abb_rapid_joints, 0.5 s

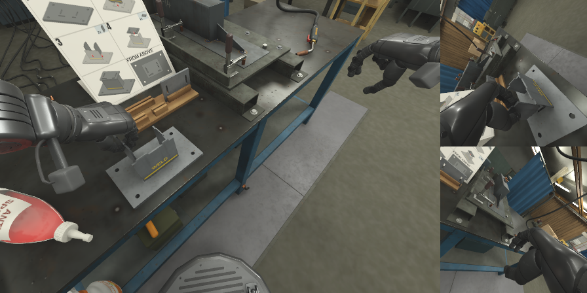R joints 46 85 -10 120 71 -64 17, 502 -407 194, 32 -13 -94, 93 24 28, 36, tips 15 21 124, 24 72 125, 6 72 125, -10 40 66, -21 39 59. L joints 130 60 -111 133 -108 53 -155, 446 153 104, 20 17 -96, -62 78 0, 0, tips 15 -37 124, 23 -52 125, 7 -51 125, -10 -43 56, -22 -42 51. Torso joints 135. Base. Head -8 42. Camera 179 -21 450, 56 -10 -82, -14 -99 2
T_ROB_R: MoveAbsJ [46.0,85.1,-9.5,119.7,70.9,-64.5,17.1], vmax, fine, tool0;
T_ROB_R: g_MoveTo 36.5;
T_ROB_R: Set_thumb [15.1,21.0,124.0];
T_ROB_R: Set_index [23.7,72.5,125.3];
T_ROB_R: Set_middle [6.3,72.5,125.5];
T_ROB_R: Set_ring [-10.1,40.3,66.1];
T_ROB_R: Set_little [-21.0,38.9,59.4];
T_ROB_L: MoveAbsJ [130.2,59.6,-111.1,133.3,-107.9,53.4,-154.5], vmax, fine, tool0;
T_ROB_L: g_MoveTo 0.0;
T_ROB_L: Set_thumb [15.3,-37.2,123.8];
T_ROB_L: Set_index [23.3,-52.2,124.9];
T_ROB_L: Set_middle [6.5,-51.0,124.8];
T_ROB_L: Set_ring [-10.0,-42.5,56.1];
T_ROB_L: Set_little [-21.8,-41.6,51.0];
Set_torso [135.1];
Set_base [0.0,0.0,0.0];
Set_head [-8.1,42.1];

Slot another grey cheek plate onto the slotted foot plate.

T_ROB_R: MoveAbsJ [45.8,85.3,-9.5,119.9,71.0,-64.3,17.1], vmax, fine, tool0;
T_ROB_R: g_MoveTo 36.7;
T_ROB_R: Set_thumb [15.3,21.6,124.0];
T_ROB_R: Set_index [23.7,72.4,125.2];
T_ROB_R: Set_middle [6.3,71.9,124.8];
T_ROB_R: Set_ring [-10.2,40.4,65.8];
T_ROB_R: Set_little [-20.6,38.9,59.4];
T_ROB_L: MoveAbsJ [129.0,59.1,-111.2,135.7,-111.2,53.5,-150.9], vmax, fine, tool0;
T_ROB_L: Set_thumb [15.3,-50.2,119.8];
T_ROB_L: Set_index [22.3,-47.2,123.9];
T_ROB_L: Set_middle [5.7,-44.3,121.2];
T_ROB_L: Set_ring [-10.3,-41.9,56.1];
T_ROB_L: Set_little [-21.1,-40.8,51.8];
Set_base [-0.1,0.0,0.0];
